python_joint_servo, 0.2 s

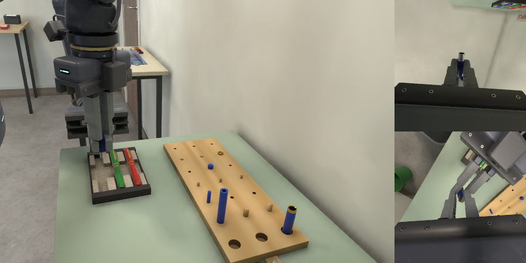R joints 19 22 30 121 -40 51 -94, 371 -195 160, 0 0 -100, 74 67 0, 15. L joints -34 75 -16 106 118 84 -173, 370 -197 136, -1 -100 0, 100 -1 0, 10. Torso joints 543. Base. Camera 347 -657 374, 35 83 -43, 93 -36 6
right.servo_j([0.325, 0.381, 0.521, 2.111, -0.705, 0.898, -1.636])
right.gripper.move(0.015)
left.servo_j([-0.593, 1.304, -0.280, 1.853, 2.051, 1.462, -3.015])
left.gripper.move(0.010)
torso.move(0.543)
base.move(0.000, 0.000, 0.000)

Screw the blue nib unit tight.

right.servo_j([0.397, 0.398, 0.611, 2.111, -0.743, 0.923, -2.116])
left.gripper.move(0.000)
